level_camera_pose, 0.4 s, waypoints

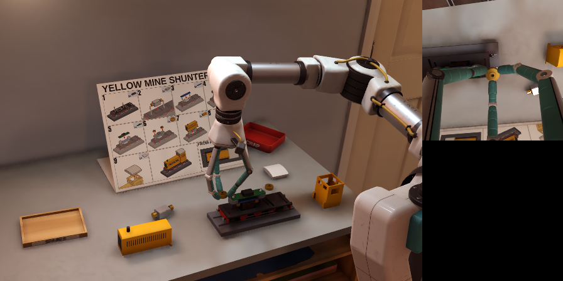R 70 774 1140, 0 100 -1, -98 0 18, 20, tips 0 -16 199, 14 8 199, -14 8 199. Camera 878, 3 48 88, 100 -5 0
R518694535500600499402500518020t500500500i500500500m500500500

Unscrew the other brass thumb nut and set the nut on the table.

R502710527500600500415500552005t500506498i491494496m510495496
